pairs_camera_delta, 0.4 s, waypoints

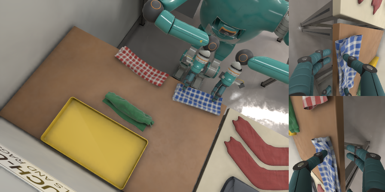R 217 -57 952, -37 77 53, 35 -41 84, 48, tips 0 -33 146, 12 33 147, -12 33 146. L 361 6 938, -37 77 52, -34 41 -85, 30, tips 0 24 145, 12 -23 146, -12 -23 146. Base. Camera 1669, 7 -32 -95

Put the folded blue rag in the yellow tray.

R: position x=+0 y=+0 z=+4 rotation rx=+0.0 ry=+0.0 rz=+0.0 grip=-2 thumb thumb_x=+0 thumb_y=+1 thumb_z=+0 index index_x=+0 index_y=-1 index_z=+0 middle middle_x=+0 middle_y=-2 middle_z=+0 | L: position x=-2 y=+3 z=-2 grip=-12 thumb thumb_x=+0 thumb_y=-5 thumb_z=+1 index index_x=+0 index_y=+4 index_z=+0 middle middle_x=+0 middle_y=+4 middle_z=+0
